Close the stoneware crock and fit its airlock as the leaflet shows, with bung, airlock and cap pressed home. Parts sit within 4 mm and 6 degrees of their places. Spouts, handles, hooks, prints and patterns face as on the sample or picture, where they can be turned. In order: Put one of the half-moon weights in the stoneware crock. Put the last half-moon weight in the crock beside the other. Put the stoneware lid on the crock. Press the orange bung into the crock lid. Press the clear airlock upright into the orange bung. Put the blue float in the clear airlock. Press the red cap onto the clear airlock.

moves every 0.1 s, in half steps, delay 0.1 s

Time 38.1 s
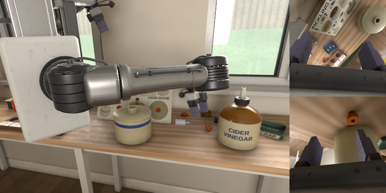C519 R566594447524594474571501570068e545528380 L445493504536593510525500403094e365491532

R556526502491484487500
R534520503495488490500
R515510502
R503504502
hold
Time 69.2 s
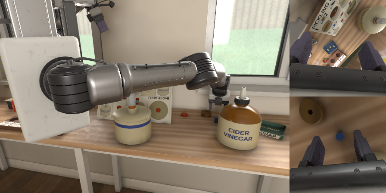C519 R594596472516592536591500459058e540529393 L445493504536593510525500403094e365491532

hold
hold
R500516500500500500480
R503532499
R502542504
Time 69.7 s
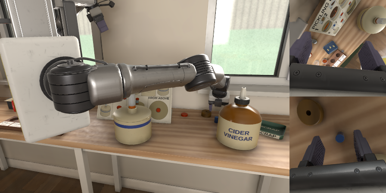C519 R595600472516592536591500459058e539531394 L445493504536593510525500403094e365491532

R501542506
R501536506
R503526502500500500468
hold
hold
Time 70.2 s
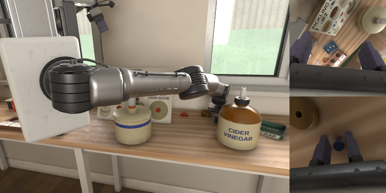C519 R595609473516592536591501459027e536540398 L445493504536593510525500403094e365491532

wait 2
R500500500500500500494
hold
R497498501
R492490497500496500500
R487476494500492500500
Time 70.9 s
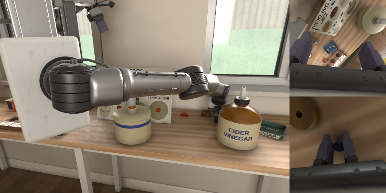C519 R595608473515592536591500459021e536540398 L445493504536593510525500403094e365491532

R473458490500488500500
R455444485500482500500
R434434482500476500500
R417430478499472502500
R406432476499470502500
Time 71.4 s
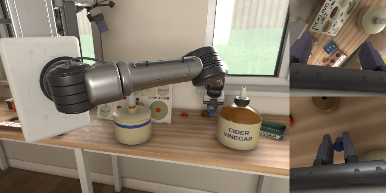C519 R583595469511592538597500474021e543524386 L445493504536593510525500403094e365491532

R403436477499470502500
R401440477499470502500
R400442479499470502500e496436462
R398444478499468502500
R398446478500468500500
